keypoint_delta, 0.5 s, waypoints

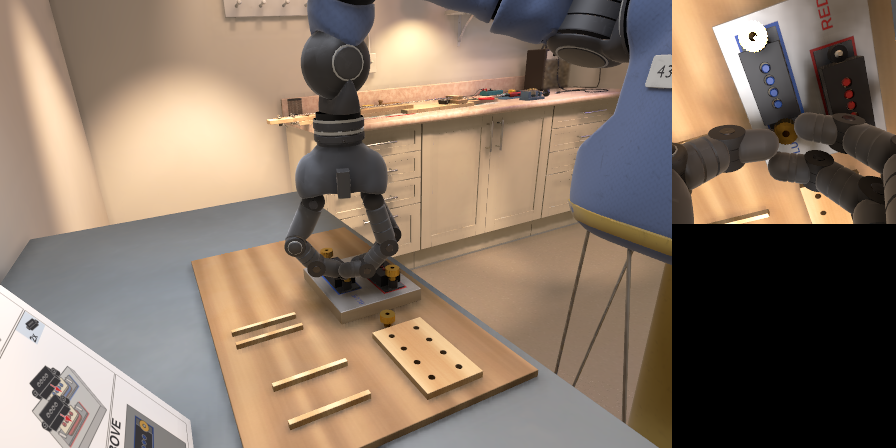R -2 264 500, -1 100 1, 100 1 5, 1, tips 0 -16 159, 15 17 161, -15 -1 155. Camera 319, -2 36 93, 100 6 0

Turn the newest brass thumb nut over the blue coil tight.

R497501502507501508494501490t500514491i500484491m500500499
